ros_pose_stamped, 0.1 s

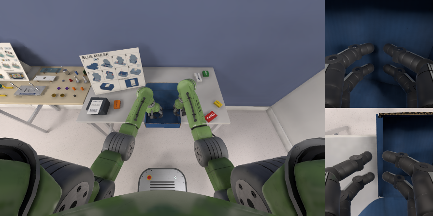R 501 -120 90, 0 0 -100, 0 100 0, 14, tips 18 -17 146, 18 13 146, -18 13 146, -18 -15 146. L 521 36 20, 2 -24 -97, -2 97 -24, 13, tips 19 14 146, 18 -15 147, -18 -15 147, -18 15 146. Base. Head 0 58. Camera 98 0 791, 53 0 -85, 0 -100 0
right_pose: {position: {x: 0.5011, y: -0.1204, z: 0.0897}, orientation: {x: -0.001, y: 1.000, z: 0.002, w: 0.000}}
right_gripper: {position: 0.0142}
right_thumb: {thumb_x: 0.0184, thumb_y: -0.0170, thumb_z: 0.1462}
right_index: {index_x: 0.0184, index_y: 0.0132, index_z: 0.1461}
right_middle: {middle_x: -0.0184, middle_y: 0.0128, middle_z: 0.1456}
right_ring: {ring_x: -0.0184, ring_y: -0.0150, ring_z: 0.1458}
left_pose: {position: {x: 0.5209, y: 0.0364, z: 0.0200}, orientation: {x: -0.011, y: 0.992, z: -0.122, w: 0.007}}
left_gripper: {position: 0.0126}
left_thumb: {thumb_x: 0.0185, thumb_y: 0.0136, thumb_z: 0.1456}
left_index: {index_x: 0.0184, index_y: -0.0150, index_z: 0.1465}
left_middle: {middle_x: -0.0184, middle_y: -0.0152, middle_z: 0.1470}
left_ring: {ring_x: -0.0184, ring_y: 0.0149, ring_z: 0.1464}
base: {forward: 0.0000, left: 0.0000, turn_left: 0.000}
head: {pan: 0.000, tilt: 1.012}

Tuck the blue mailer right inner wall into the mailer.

right_pose: {position: {x: 0.4815, y: -0.1088, z: 0.1061}, orientation: {x: -0.002, y: 1.000, z: 0.002, w: 0.017}}
right_gripper: {position: 0.0563}
right_thumb: {thumb_x: 0.0184, thumb_y: -0.0360, thumb_z: 0.1462}
right_index: {index_x: 0.0184, index_y: 0.0369, index_z: 0.1465}
right_middle: {middle_x: -0.0184, middle_y: 0.0357, middle_z: 0.1471}
right_ring: {ring_x: -0.0184, ring_y: -0.0358, ring_z: 0.1468}
left_pose: {position: {x: 0.5170, y: 0.0368, z: 0.0054}, orientation: {x: -0.010, y: 0.992, z: -0.123, w: 0.001}}
left_gripper: {position: 0.0253}
left_thumb: {thumb_x: 0.0192, thumb_y: 0.0266, thumb_z: 0.1489}
left_index: {index_x: 0.0184, index_y: -0.0153, index_z: 0.1467}
left_middle: {middle_x: -0.0184, middle_y: -0.0158, middle_z: 0.1470}
left_ring: {ring_x: -0.0184, ring_y: 0.0281, ring_z: 0.1508}
head: {pan: -0.002, tilt: 1.011}
